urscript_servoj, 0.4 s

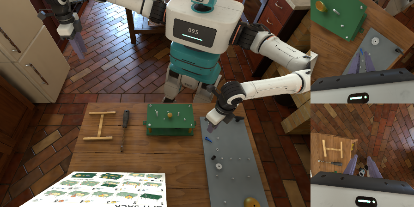R joints 132 62 -112 81 -74 108 -101, 450 -441 280, 0 0 -100, -88 -48 0, 40. L joints 106 54 -103 108 -81 86 -59, 440 250 115, 1 -1 -100, -92 38 -1, 18. Torso joints 372. Base. Camera 844 210 812, -47 -30 -83, -49 87 -3
servoj([2.3037, 1.0883, -1.9566, 1.4073, -1.2881, 1.8917, -1.7659]) # right
rq_move(175) # right
servoj([1.8453, 0.9389, -1.7970, 1.8869, -1.4205, 1.5084, -1.0353]) # left
rq_move(219) # left
set_torso([0.372])
set_base([0.000, 0.000, 0.0000])

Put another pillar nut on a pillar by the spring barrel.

servoj([2.3042, 1.0878, -1.9568, 1.4067, -1.2890, 1.8923, -1.7664]) # right
servoj([1.8016, 1.0813, -1.8858, 1.9514, -1.5102, 1.4298, -1.0976]) # left
